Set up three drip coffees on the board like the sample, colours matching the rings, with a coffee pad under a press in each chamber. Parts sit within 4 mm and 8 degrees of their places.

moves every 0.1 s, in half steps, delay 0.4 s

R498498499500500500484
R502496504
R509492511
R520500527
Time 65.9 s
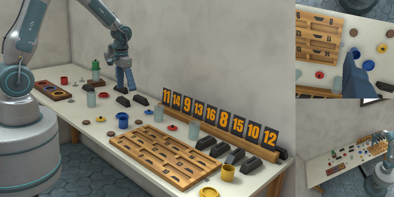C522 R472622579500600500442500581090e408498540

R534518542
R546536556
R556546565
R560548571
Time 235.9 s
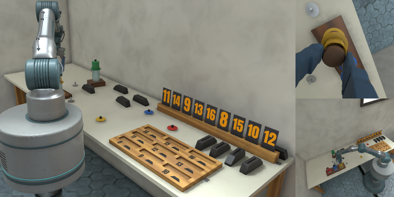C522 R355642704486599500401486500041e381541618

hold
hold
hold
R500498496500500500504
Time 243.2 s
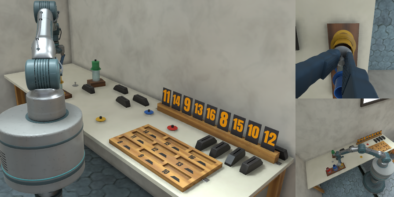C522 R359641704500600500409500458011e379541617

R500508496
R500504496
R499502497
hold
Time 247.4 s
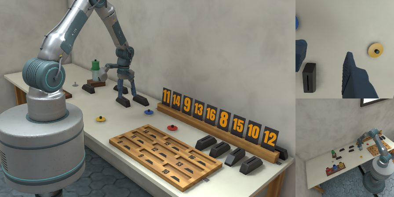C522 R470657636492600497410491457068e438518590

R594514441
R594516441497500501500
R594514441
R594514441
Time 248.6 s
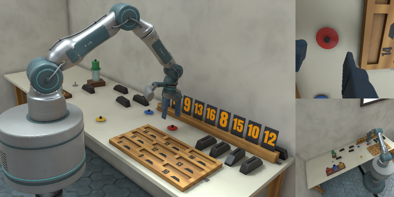C522 R528670600488599495410487458068e474538572

hold
hold
hold
hold
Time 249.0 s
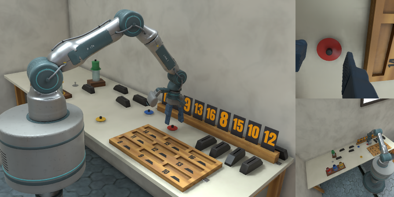C522 R531676598487599494411486458068e479544572

R497498501
R497498503
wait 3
R498504499
R498514499500502500500
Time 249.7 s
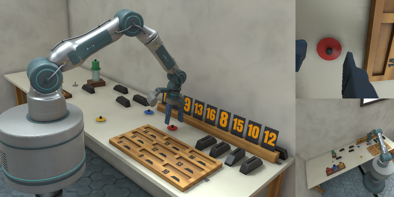C522 R531676598488599494411486458068e479544572

R498524499
R498530499
R500528500
R499522502
R497514501
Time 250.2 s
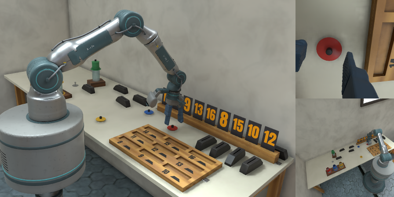C522 R531677598488599494410486458068e479545572

R498508499
hold
R498500499
hold
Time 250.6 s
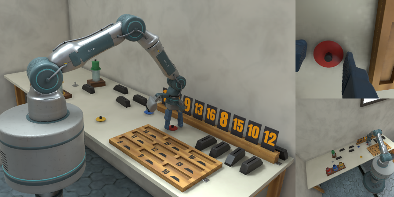C522 R531684598487599494410486458068e481549573

hold
R498498499500500500484
hold
hold
hold
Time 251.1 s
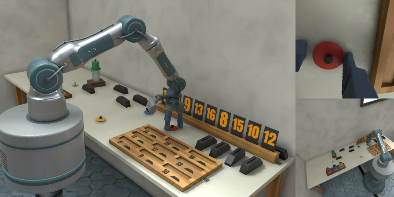C522 R531685598488599494410487458068e481550573

R494500498499500502500
hold
R496500500499500502497
hold
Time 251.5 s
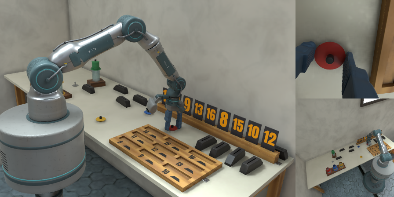C522 R531685599488599495410487458054e481550573

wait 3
R496486498
R496468498
R498442499
R498424499
R498410499
R496406500
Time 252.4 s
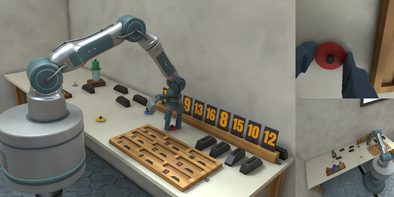C522 R531684598488599494410487458054e481549573

R497416501
R498436499
R498466499
R498488499
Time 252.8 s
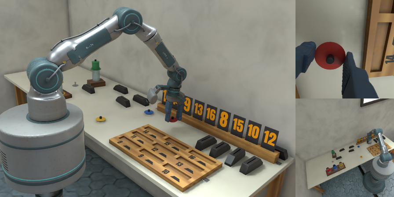C522 R531670598488599494410486458054e477540571

hold
hold
hold
B499506500
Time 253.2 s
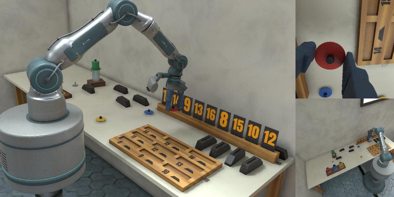C522 R531656598488599494410486458054e472532569

B498516500
B497527500
B496538500
B495548500
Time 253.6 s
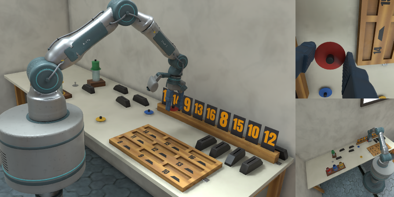C522 R531656598487599494410486458054e472532569

B495555500
B494561500
B493565500
B493567500
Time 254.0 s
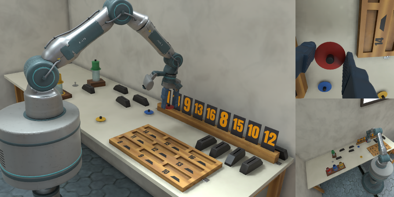C522 R524656606487599494410486458054e465532577

B493567501
B493565501
B494561500
B494554500
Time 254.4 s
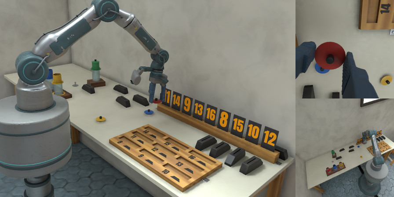C522 R507656625487599494410486458054e448532596

B496547499
B501547501
B504545493
B502527493
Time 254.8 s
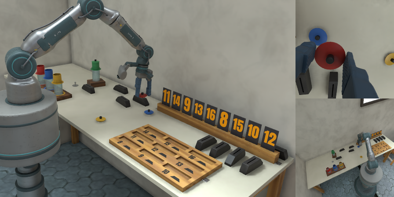C522 R490657643487599495410486458054e430533617

hold
hold
hold
hold
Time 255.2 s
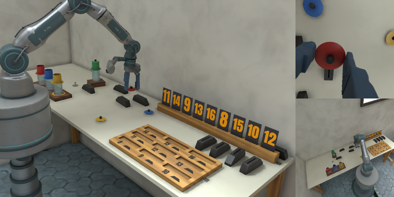C522 R474653659490599494410488458054e417530629

hold
hold
hold
hold
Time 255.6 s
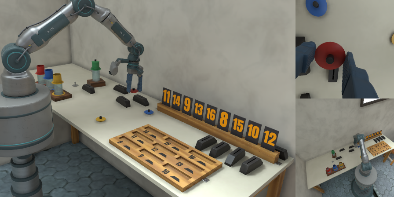C522 R477656660487599494410486458054e418532631

hold
hold
R487490505
R473482512
